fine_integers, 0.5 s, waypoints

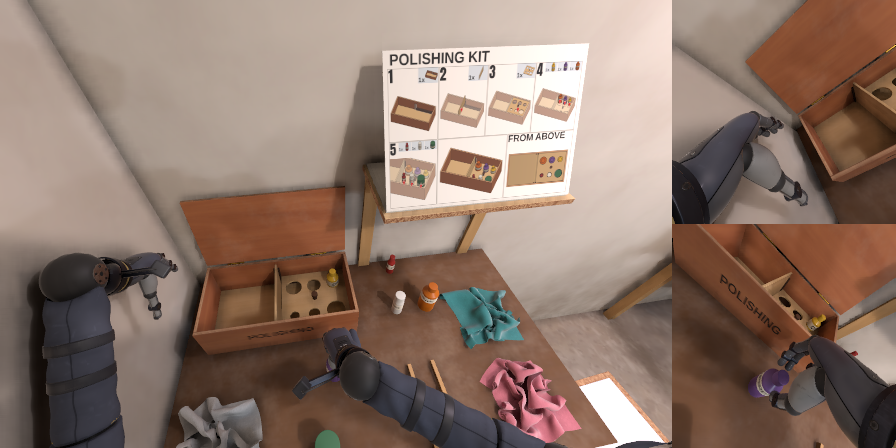R 383 -53 101, 0 -1 -100, 99 14 0, 40, tips 15 19 124, 24 75 126, 7 75 125, -10 40 66, -21 39 59. L 529 306 278, 0 0 -100, -100 0 0, 96, tips 15 12 123, 21 -106 124, 4 -106 125, -13 -107 122, -28 -104 102. Base. Head -10 44. Camera 132 -13 809, 71 -12 -70, -17 -99 0
38263,-5303,10091,20621,23648,-61,4047,1491,1908,12439,2355,7452,12568,656,7458,12520,-979,4022,6595,-2106,3926,5929,52890,30630,27774,22211,-22213,-5,9600,1503,1198,12309,2112,-10565,12424,396,-10618,12530,-1257,-10691,12154,-2814,-10438,10221,0,0,0,-1659,7697

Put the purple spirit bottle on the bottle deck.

38243,-5303,9909,20622,23647,-40,3081,1491,2408,12439,2355,6852,12568,656,6958,12520,-983,4017,6597,-2162,3925,5936,52849,30614,27797,22212,-22213,-3,9600,1503,1196,12309,2112,-10564,12424,396,-10618,12530,-1257,-10691,12154,-2815,-10438,10222,5,-2,0,-1659,7697
